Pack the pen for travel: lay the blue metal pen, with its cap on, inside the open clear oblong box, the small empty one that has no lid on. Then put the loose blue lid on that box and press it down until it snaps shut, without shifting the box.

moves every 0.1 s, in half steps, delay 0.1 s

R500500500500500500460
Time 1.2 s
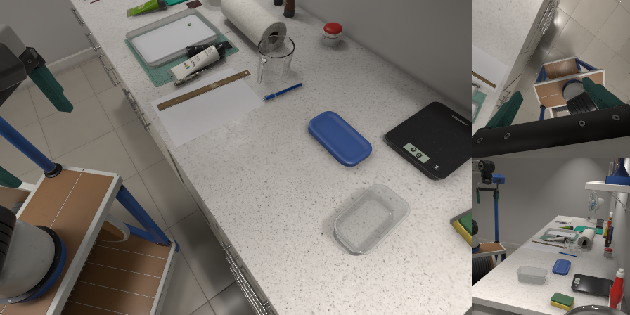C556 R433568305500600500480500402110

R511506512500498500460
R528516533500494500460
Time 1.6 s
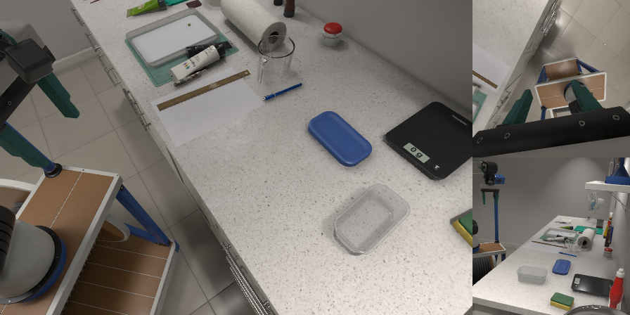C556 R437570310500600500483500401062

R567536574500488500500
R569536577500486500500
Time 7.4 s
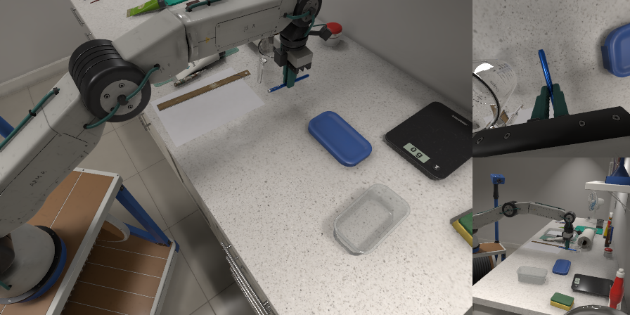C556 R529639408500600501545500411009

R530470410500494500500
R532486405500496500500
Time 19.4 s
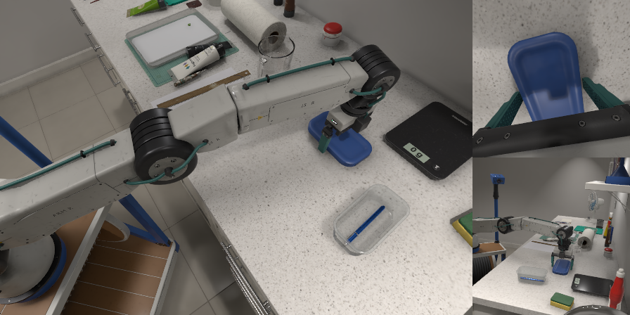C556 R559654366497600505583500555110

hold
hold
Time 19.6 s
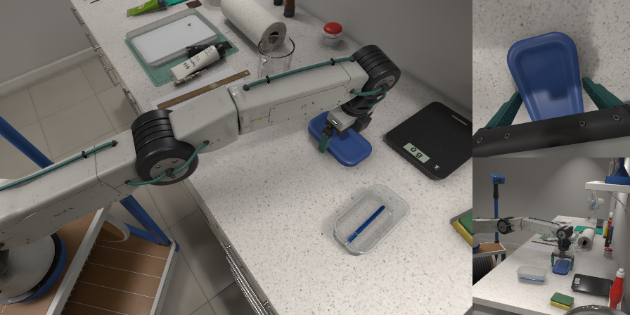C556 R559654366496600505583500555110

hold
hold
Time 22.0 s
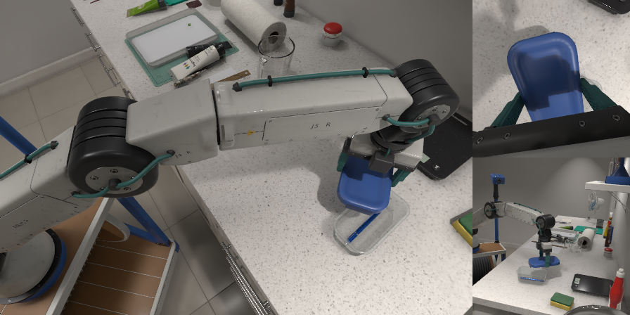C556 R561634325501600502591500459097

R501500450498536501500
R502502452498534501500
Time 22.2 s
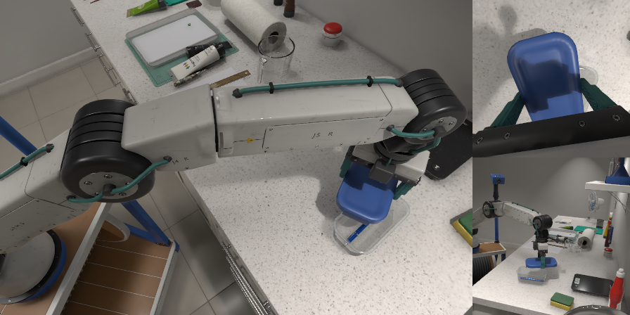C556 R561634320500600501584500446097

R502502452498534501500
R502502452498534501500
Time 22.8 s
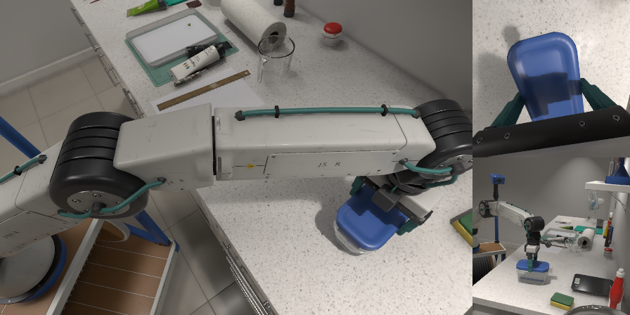C556 R561634306500600500562500422097

hold
hold
R499508503492500497500
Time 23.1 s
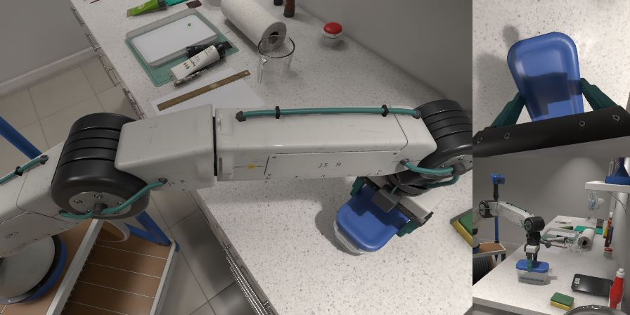C556 R561634306500600500562500421097

R498518505485500497500
R498520505485500497500
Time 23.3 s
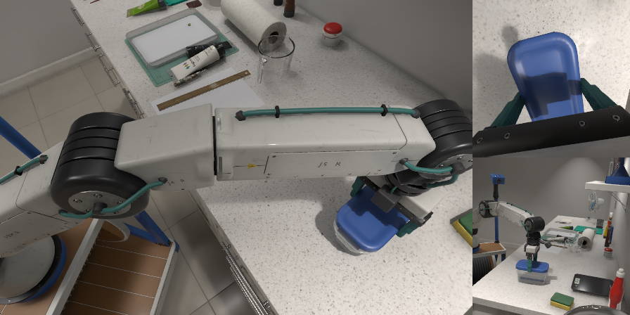C556 R561635306500600497561498421097

R500518500490500498500
R499510498495500498500
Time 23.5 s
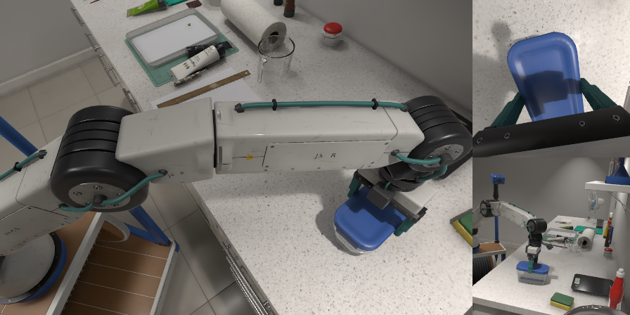C556 R561638307501600491561492421097

R499508498
R500502496
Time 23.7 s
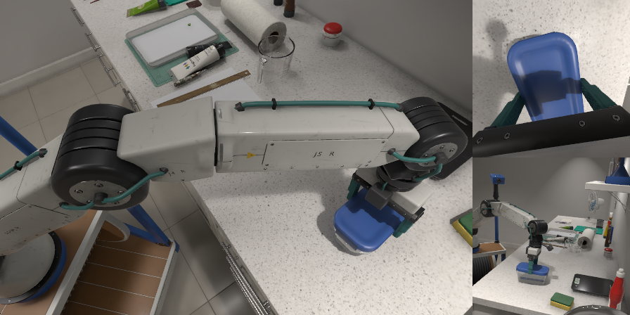C556 R561639307502599490561491422097

R501502493501500502500
R499502494505500502500
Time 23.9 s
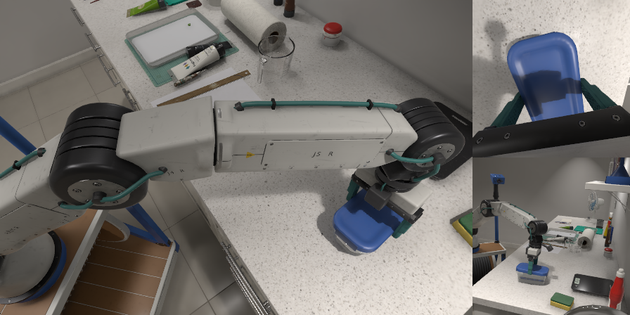C556 R561640306502599489561490422097

R500506496510500502500
R500506496512500501500
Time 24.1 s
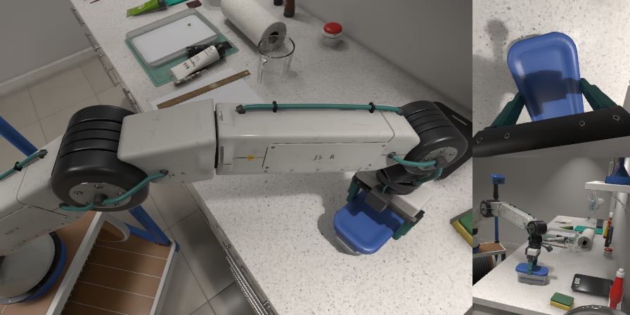C556 R561640306501600491561492422097

R499506498512500501500
R499504498509500500500
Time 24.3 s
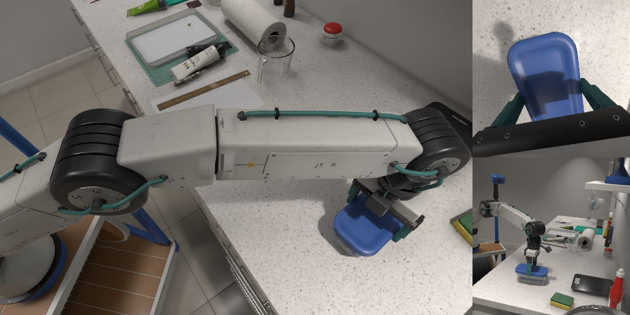C556 R561641305501600495562496421097

R500504500507500501500
R499504503
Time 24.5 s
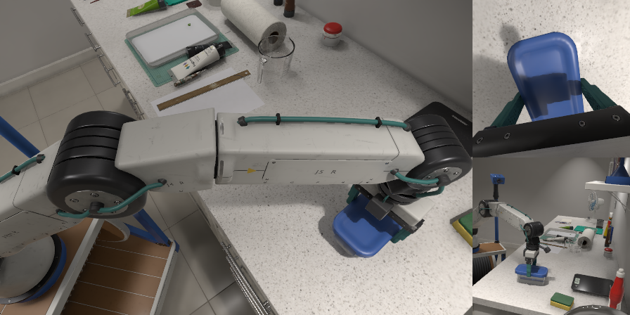C556 R561641305501600499561499421097

R500504504
R500500504
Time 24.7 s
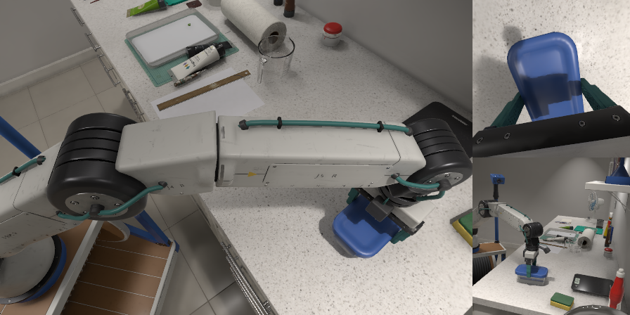C556 R561642305500600500561500421097

hold
hold
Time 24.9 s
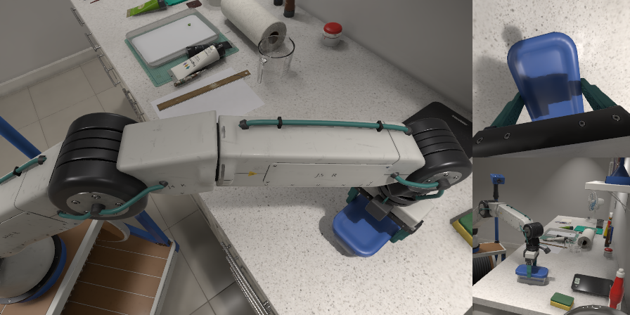C556 R561642306500600500561500421097

hold
R500508500
R500514500
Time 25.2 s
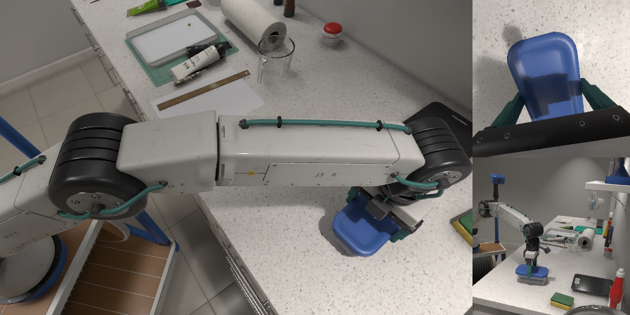C556 R561642306500600500561500421097

R500516500
R500522500
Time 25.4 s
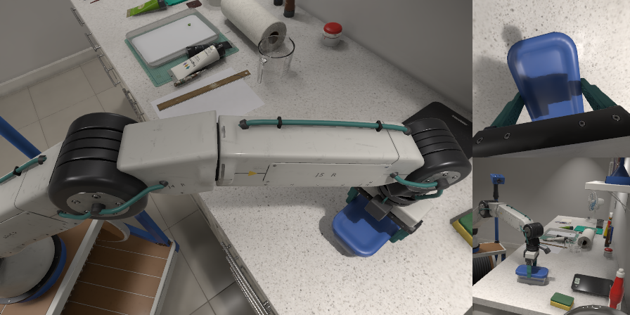C556 R561643306500600500561500421097

hold
hold
R501512502
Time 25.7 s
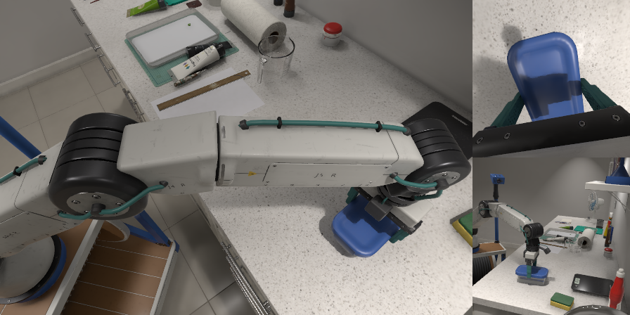C556 R561643306500600500561500421097

R500504500500500500514
R500502500
hold
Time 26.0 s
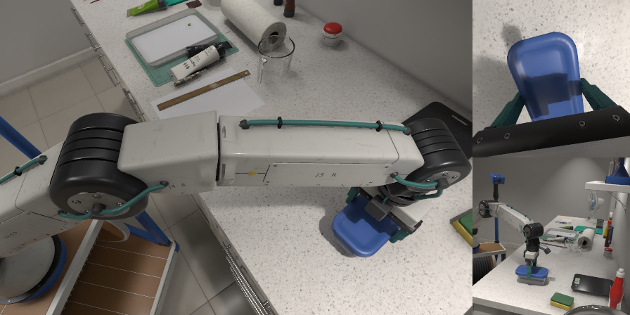C556 R561643306500600500561500421097

hold
hold
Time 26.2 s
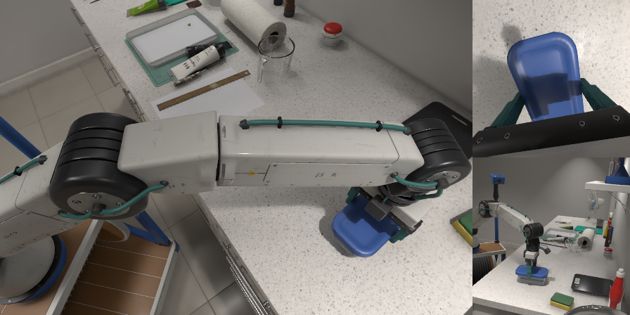C556 R561643306500600500561500421097

hold
R500494500
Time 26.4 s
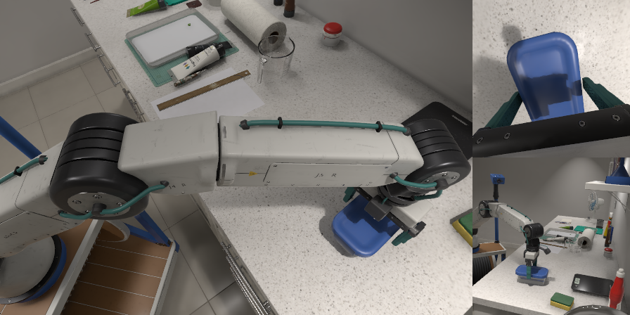C556 R561643306500600500561500421110

R500478500
R498458501
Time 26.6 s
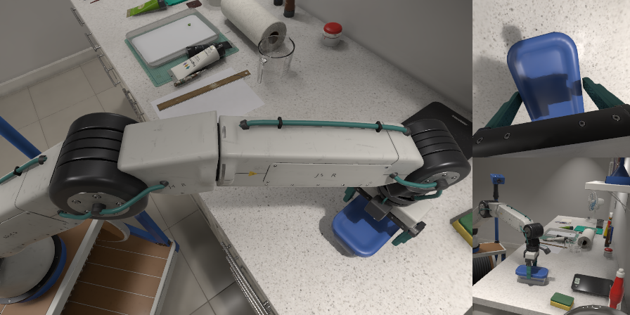C556 R561643306500600500561500421110

R500434500
R500420500
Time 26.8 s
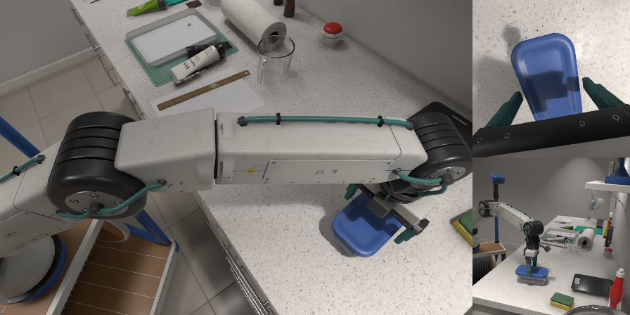C556 R561638306501600500561500421110

R500418500
R500422500
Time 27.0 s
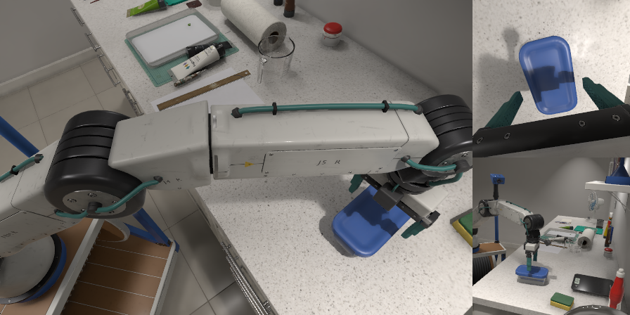C556 R561629306501600500561500421110

R500440500
R498460501
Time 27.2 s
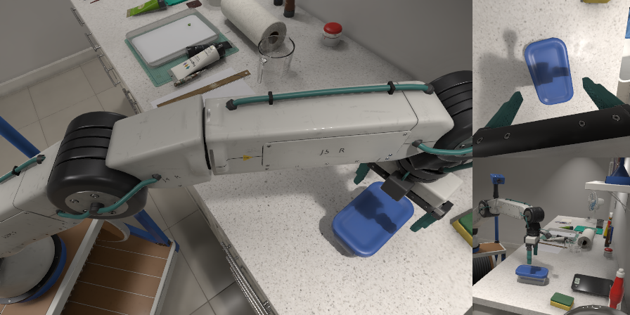C556 R561621306501600500561500421110

R500482500
hold
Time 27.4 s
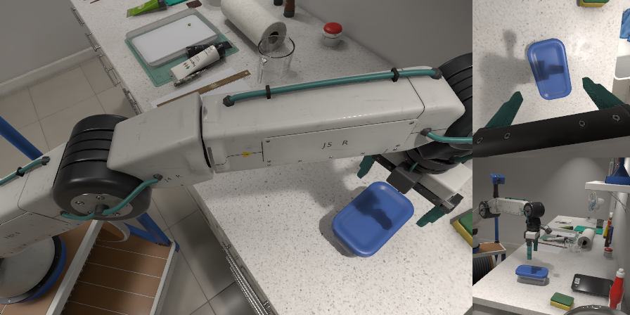C556 R561617306501600500561500421110

hold
hold
